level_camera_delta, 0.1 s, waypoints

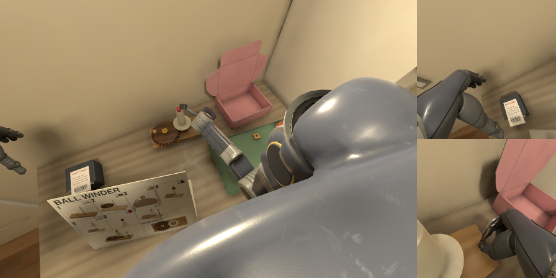R -38 728 501, -29 94 19, 51 -1 86, 0, tips 15 36 124, 16 56 125, 6 45 63, -10 43 56, -22 42 51. L -501 405 176, 0 100 0, 55 0 -84, 96, tips 15 12 123, 21 -106 124, 4 -106 125, -13 -107 122, -28 -104 102. Base. Head -33 62. Camera 795, 0 88 47, 100 0 0

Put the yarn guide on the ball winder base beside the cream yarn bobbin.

R500499500t500498500i500502500m500500500r500500500l500500500 L500500500500500500500 B500500500 E503499
